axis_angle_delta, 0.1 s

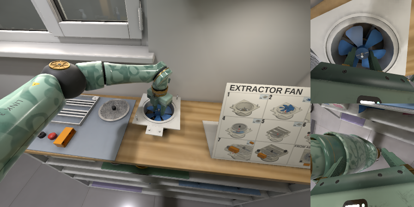R 140 -221 609, 20 52 -83, 61 -73 -31, 110. L 577 43 855, 2 0 -100, -56 -83 -1, 37. Base. Head 7 44. Camera 186 10 1285, 71 9 -70, 13 -99 0

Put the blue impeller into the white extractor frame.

right position: 0.0 0.0 0.0
left position: 0.0 0.0 0.0; gripper: 5.2
head: -0.1 0.1
